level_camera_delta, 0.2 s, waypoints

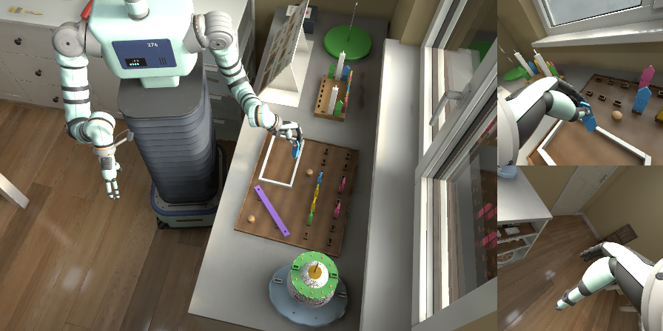R -457 1166 652, 0 100 0, 3 0 -100, 81, tips 13 -10 103, 18 89 104, 3 90 105. L 141 1269 866, 31 87 -39, -77 -1 -63, 2, tips 13 -33 104, 18 -49 105, 3 -48 105. Base. Camera 1405, -2 85 52, 100 3 0

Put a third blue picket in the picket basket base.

R500500500500500500500t500500500 L548500585501465500498t501488495i499506498m500504498 B500500500
